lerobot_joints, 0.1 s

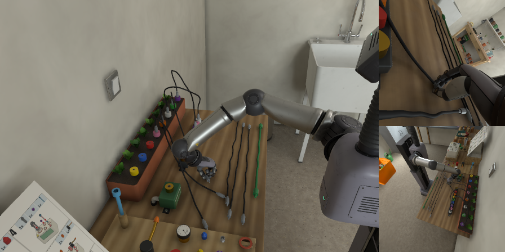R joints 105 19 40 67 123 95 -5, 495 -186 13, -2 2 -100, -81 -59 0, 6, tips 12 29 104, 20 47 106, 5 49 105, -8 34 53. Torso joints 732. Base. Camera 325 628 808, 23 -80 -56, -97 -24 -5
{"j1.pos": 104.7, "j2.pos": 19.0, "j3.pos": 40.2, "j4.pos": 67.0, "j5.pos": 123.2, "j6.pos": 94.6, "j7.pos": -5.3, "grip.pos": 8, "thumb_x.pos": 12.3, "thumb_y.pos": 29.1, "thumb_z.pos": 104.1, "index_x.pos": 19.8, "index_y.pos": 46.7, "index_z.pos": 105.7, "middle_x.pos": 5.5, "middle_y.pos": 48.8, "middle_z.pos": 104.9, "ring_x.pos": -8.2, "ring_y.pos": 33.8, "ring_z.pos": 53.1, "t1.pos": 731.6, "forward.pos": 0.0, "left.pos": 0.0, "turn_left.pos": 0.0}

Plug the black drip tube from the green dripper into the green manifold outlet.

{"j1.pos": 104.5, "j2.pos": 19.0, "j3.pos": 40.3, "j4.pos": 66.9, "j5.pos": 123.2, "j6.pos": 94.4, "j7.pos": -5.3, "grip.pos": 0, "thumb_x.pos": 15.1, "thumb_y.pos": 50.5, "thumb_z.pos": 96.2, "index_x.pos": 17.2, "index_y.pos": 34.5, "index_z.pos": 100.8, "middle_x.pos": 4.3, "middle_y.pos": 38.1, "middle_z.pos": 100.8, "ring_x.pos": -8.2, "ring_y.pos": 33.8, "ring_z.pos": 51.9, "t1.pos": 731.4, "forward.pos": 0.0, "left.pos": 0.0, "turn_left.pos": 0.0}
